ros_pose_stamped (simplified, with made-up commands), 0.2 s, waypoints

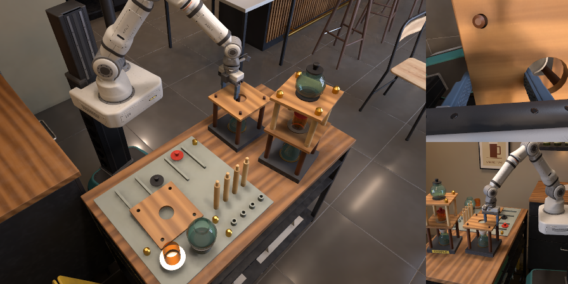R 482 301 202, 0 0 -100, 99 -17 0, 70. Camera 1094 -644 1082, -40 55 -73, 79 61 2
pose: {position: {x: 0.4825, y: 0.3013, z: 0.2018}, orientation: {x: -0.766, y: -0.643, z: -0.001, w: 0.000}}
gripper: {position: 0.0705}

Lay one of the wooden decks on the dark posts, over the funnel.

pose: {position: {x: 0.4824, y: 0.3016, z: 0.1999}, orientation: {x: -0.766, y: -0.643, z: -0.003, w: -0.002}}
gripper: {position: 0.0607}
